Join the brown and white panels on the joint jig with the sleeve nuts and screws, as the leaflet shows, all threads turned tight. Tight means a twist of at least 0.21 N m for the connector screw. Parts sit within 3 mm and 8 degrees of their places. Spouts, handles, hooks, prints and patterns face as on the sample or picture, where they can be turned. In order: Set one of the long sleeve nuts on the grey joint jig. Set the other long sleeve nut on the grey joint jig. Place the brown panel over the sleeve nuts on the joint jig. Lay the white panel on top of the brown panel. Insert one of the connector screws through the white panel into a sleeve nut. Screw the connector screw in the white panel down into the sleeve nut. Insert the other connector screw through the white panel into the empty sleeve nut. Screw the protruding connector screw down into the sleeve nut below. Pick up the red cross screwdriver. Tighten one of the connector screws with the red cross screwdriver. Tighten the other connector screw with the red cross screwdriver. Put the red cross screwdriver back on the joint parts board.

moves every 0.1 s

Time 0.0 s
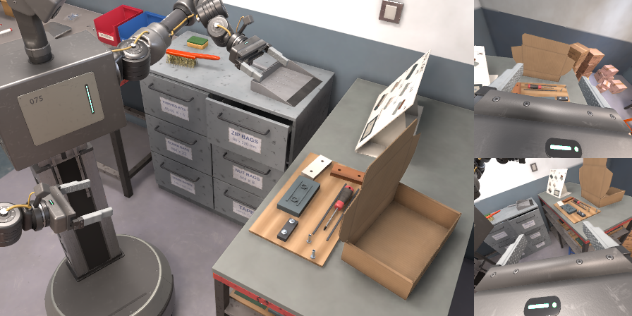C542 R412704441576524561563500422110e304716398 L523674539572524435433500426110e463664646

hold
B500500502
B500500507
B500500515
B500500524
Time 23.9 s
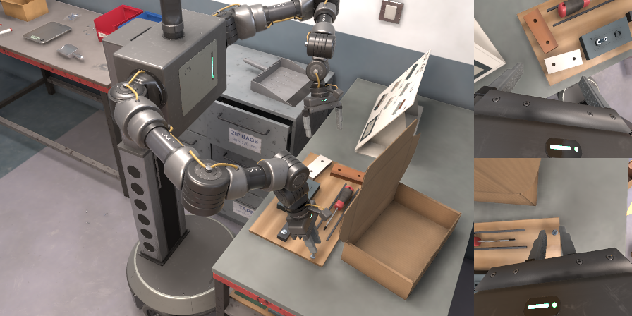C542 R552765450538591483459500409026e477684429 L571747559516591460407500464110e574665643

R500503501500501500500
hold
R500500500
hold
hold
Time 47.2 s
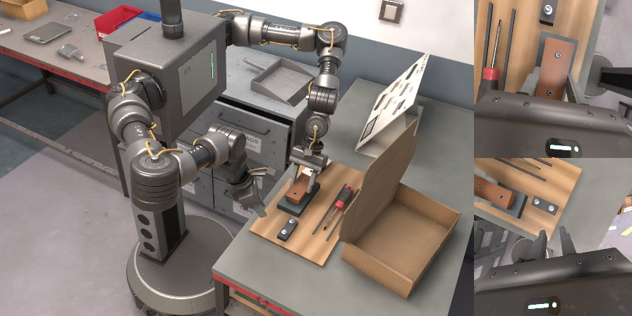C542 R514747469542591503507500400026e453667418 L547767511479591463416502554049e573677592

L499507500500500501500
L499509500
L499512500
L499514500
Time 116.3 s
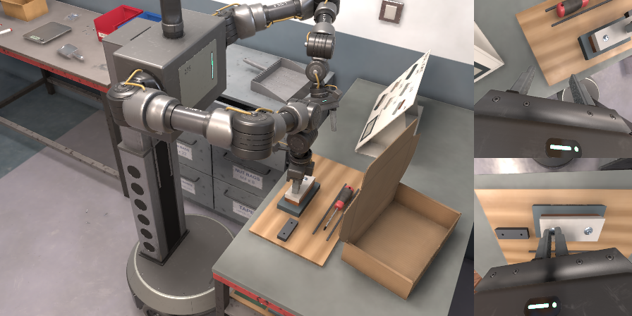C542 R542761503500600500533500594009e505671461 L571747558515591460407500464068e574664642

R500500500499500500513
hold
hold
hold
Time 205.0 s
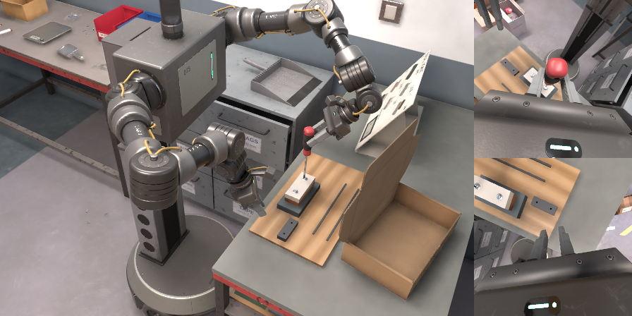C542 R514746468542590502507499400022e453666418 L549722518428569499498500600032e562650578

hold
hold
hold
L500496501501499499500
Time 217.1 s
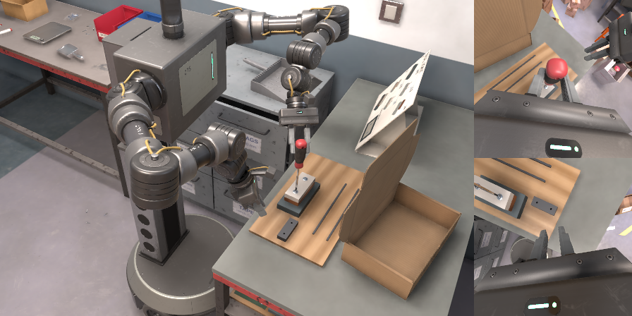C542 R514746468542591502507499400022e453666418 L542722503504569428400500494032e575667603

L500503500
L500503500
hold
L500500500500500500500
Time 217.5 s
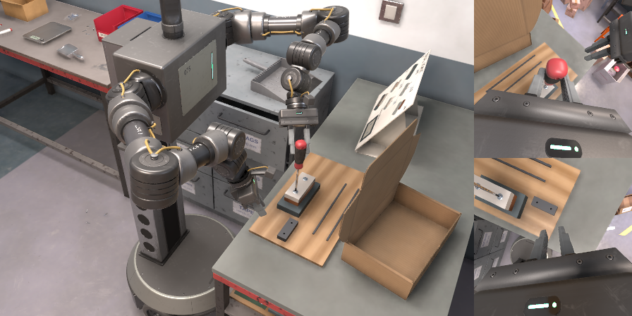C542 R514746468542590502507499400022e453666418 L542722503504569428400500494032e575668603

hold
hold
L500500500
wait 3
L499501499501506499500
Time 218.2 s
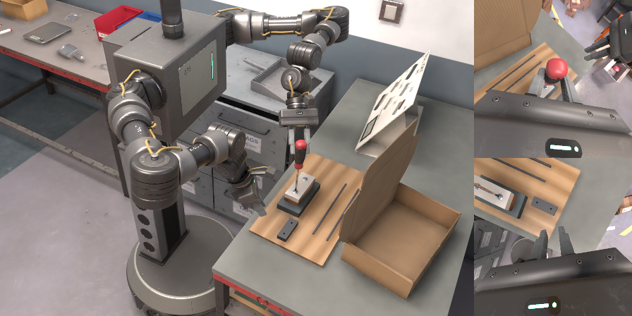C542 R514746468542591502507499400022e453666418 L542722503504569428400500494032e575668603

L499502499501513499500
L500503499501519500500
L500503501500521500500
L500503501500521500500
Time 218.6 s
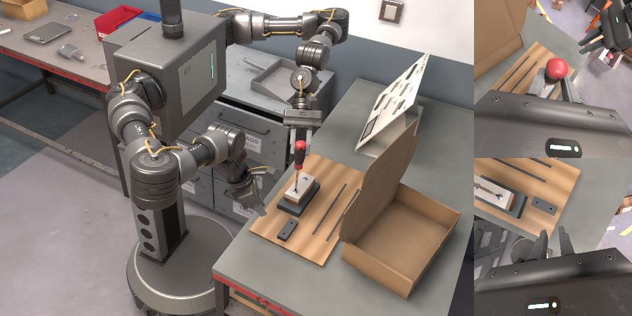C542 R514746468542590502507499400022e453666418 L542723502489570429401500515032e576671607

L500503501500521500500
L500504501500521500500
L499504501500522499500
L499503499501522499500
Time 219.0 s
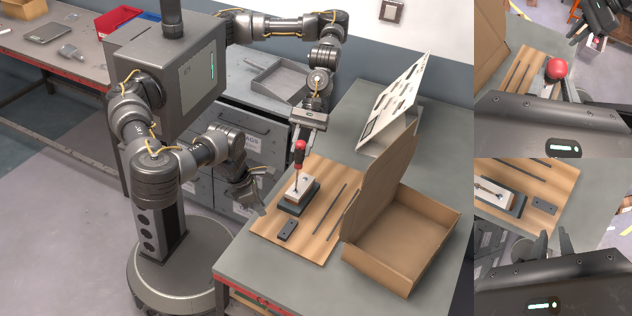C542 R514746468542590502507499400022e453666418 L542723503472569433408500538032e577673609

L499504499501522499500
L499504499501521499500
L499504500500521499500
L499504500500521499500
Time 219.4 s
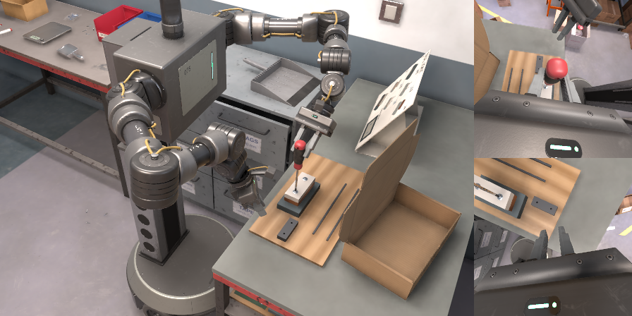C542 R514746468542591502507499400022e453666418 L541723503453570446424500565032e576671604

L501504500500522500500
L499504500500522499500
L499504500500522499500
L499504500500522499500
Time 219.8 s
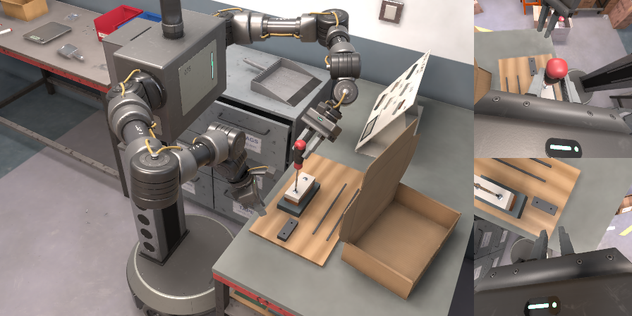C542 R514746468542591502507499400022e453666418 L541723503440569460444499583032e573667595

L499504499501522499500
L499504500500522499500
L499504500500522499500
L499504500500523499500
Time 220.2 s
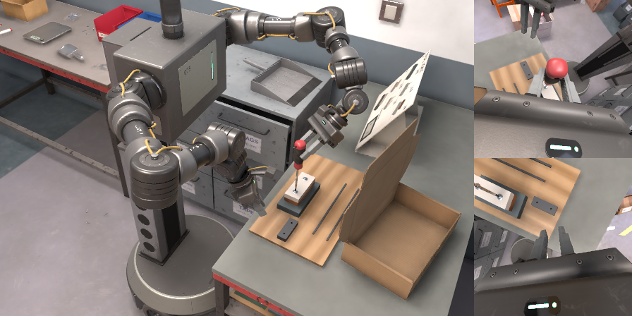C542 R514746468542591502507499400022e453666418 L541723503431569478469499595032e567660582

L499503500500522499500
L499503499500519499500
L499503499500514499500
L499503501499510499500
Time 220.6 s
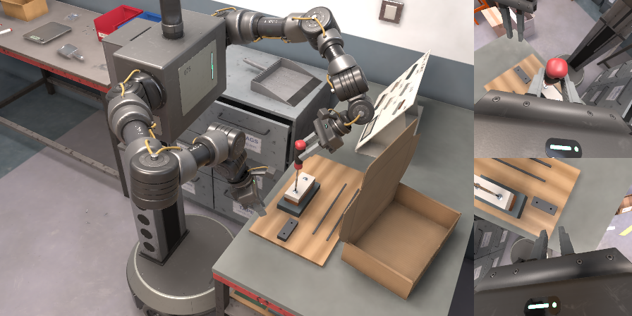C542 R514746468542591502507499400022e453666418 L541723503428569494490498599032e557655568

L499503501499508499500
L499503501499508499500
L499503499500509499500
L499503499500507499500
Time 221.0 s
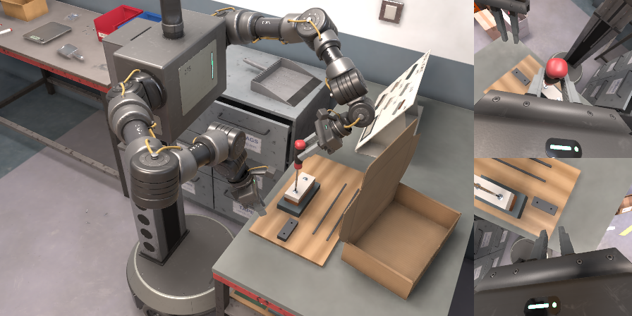C542 R514746468542591502507499400022e453666418 L541723503428569501500499600032e554654564

hold
hold
hold
L501503502498499500500
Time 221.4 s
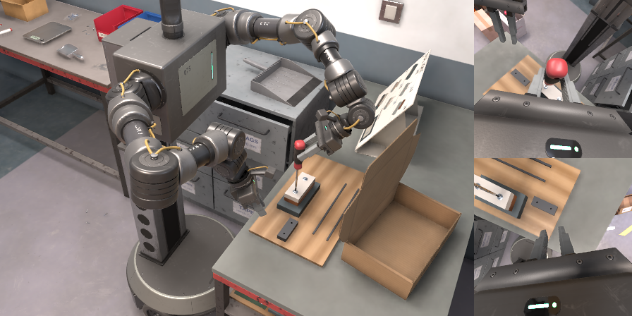C542 R514746468542591502507499400022e453666418 L541723503428569503503498600032e553654563

L499503503497496499500
L499503503497496499500
hold
hold
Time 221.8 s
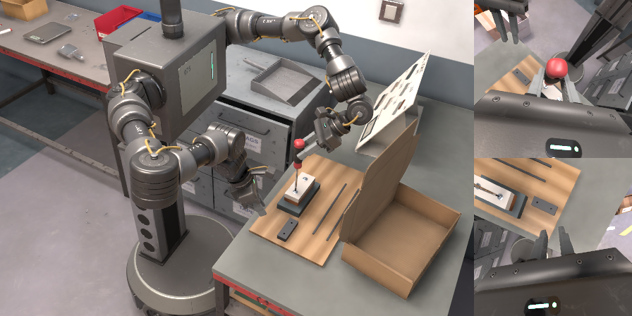C542 R514746469542591502507499400022e453666418 L541723504428570498499502600032e557654568

hold
hold
L501496498500499500500
L500489497500497499500
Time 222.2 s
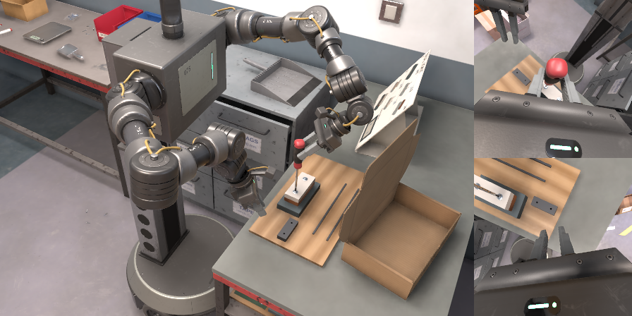C542 R514746468542591502507499400022e453666418 L541722504428570498499501600032e557654567

L507485496499492498500
L514487496499487497500
L522493496498483496500
L525498495498480495500
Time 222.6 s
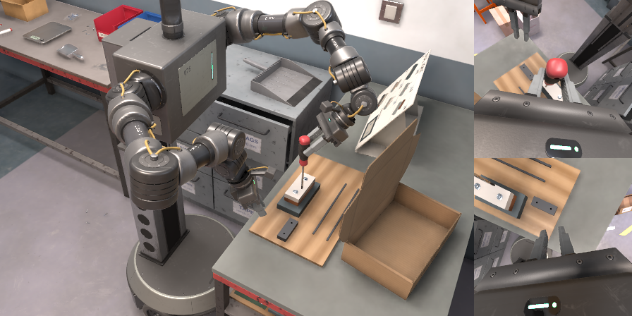C542 R514746468542590502507499400022e453666418 L545718502432572487484503599032e560652573

L526500494498479494500
L526500494498479494500
L526500494498480495500
L523500495498482495500
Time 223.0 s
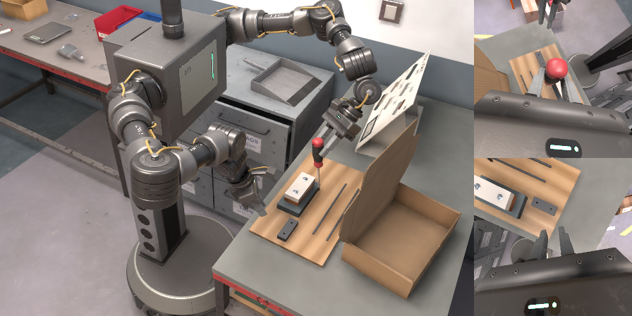C542 R514746468542591502507499400022e453666418 L555718500443576468459507591032e566655584

L518500497498486496500
L512500498501488499500
L506500499511478508500
L501500498522464517500
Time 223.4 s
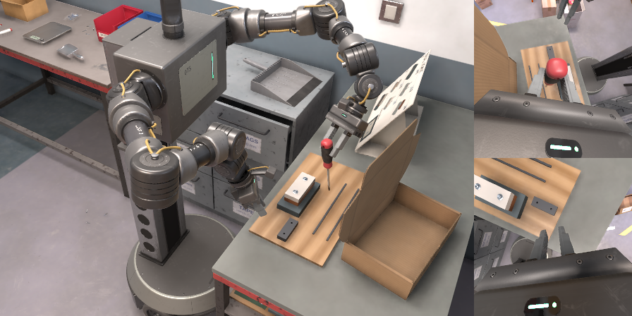C542 R514746468542591502507499400022e453666418 L561718499452578460440505580032e569657588

L500500500528454524500
L499499500530451525500
L500500501530451526500
L500500501530451526500
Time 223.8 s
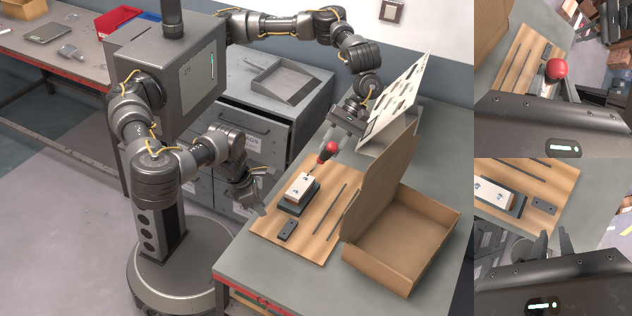C542 R514746468542591502507499400022e453666418 L561718499452578460412459525032e569662587

L501500501530451526500
L499499500531451525500e500506497
L499500500531451526500e499500498
L499500499531451526500e499496499
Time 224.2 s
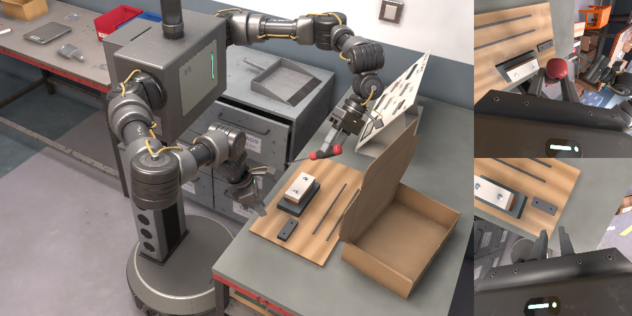C542 R514746468542591502507499400022e453666418 L561718499452578460439437452032e569665585

L500499500530451525500e500499500
L500499501530451525500e500500500
L500500502531450526500e500501500
L500502501528454525500e500499501
